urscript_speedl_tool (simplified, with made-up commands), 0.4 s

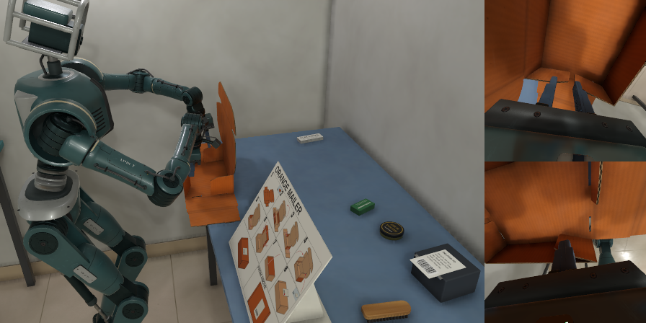R -200 795 1415, -11 98 14, 24 16 -96, 0. L -171 787 1619, 14 99 2, -97 14 -21, 32. Base. Camera 1649, -1 47 88, 100 2 0

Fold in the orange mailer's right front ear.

right: speedl(in_tool([0.013, 0.066, -0.106, 0.08, 0.21, 0.18]), a=5)
right: rq_move(255)
left: speedl(in_tool([0.000, 0.000, 0.000, 0.00, 0.00, 0.00]), a=5)
left: rq_move(176)
set_base([0.000, 0.000, 0.000])
